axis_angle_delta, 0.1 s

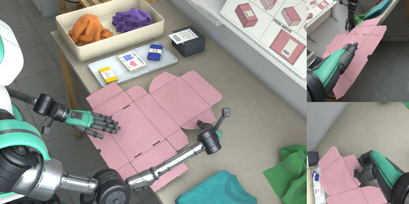R 695 -138 849, 6 94 -34, 70 -28 -66, 16, tips 17 39 119, 21 67 123, 4 73 124, -12 76 121, -27 78 109. L 348 52 775, 24 -15 -96, -83 49 -28, 30, tips 55 -104 74, 27 -143 96, 5 -154 102, -18 -145 98, -40 -122 87. Base. Camera 80 -850 1871, 36 61 -70, 87 -50 1

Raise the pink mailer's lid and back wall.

right position: 0.0 0.0 0.0; gripper: 4.4; thumb: -0.2 -2.2 0.5; index: 0.0 1.2 0.2; middle: 0.0 0.3 0.2; ring: 0.0 0.2 0.0; little: 0.0 0.2 0.0
left position: 3.6 -2.1 -1.1; rotation: -0.02 -0.10 0.99 6.5; thumb: 0.1 0.0 0.1; index: 0.0 0.0 0.0; middle: 0.0 0.1 0.0; ring: 0.0 0.1 0.1; little: -0.1 -0.2 -0.3
base: 0.0 0.0 0.0
